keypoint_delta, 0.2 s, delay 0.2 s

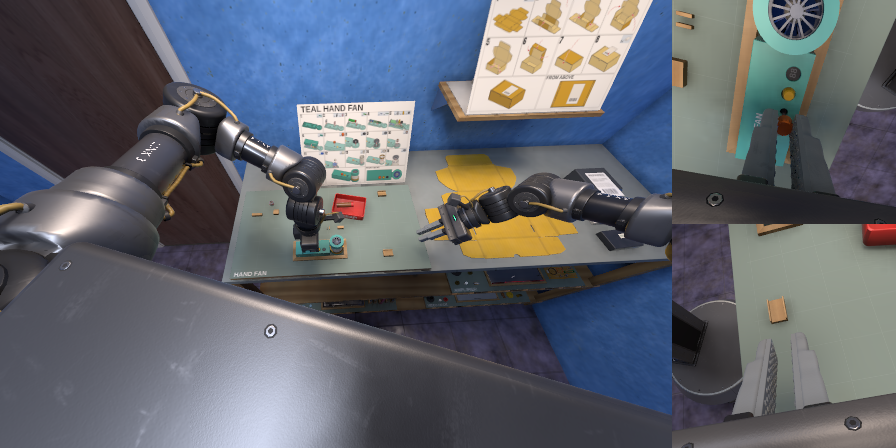R 263 602 323, -70 71 -4, -5 0 100, 13. L -73 647 309, 0 100 0, 6 0 -100, 12. Base. Head 15 59. Camera 721, 0 86 52, 100 0 0

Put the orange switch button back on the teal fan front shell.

R500500500 L500513500500501512501501489 B500500500
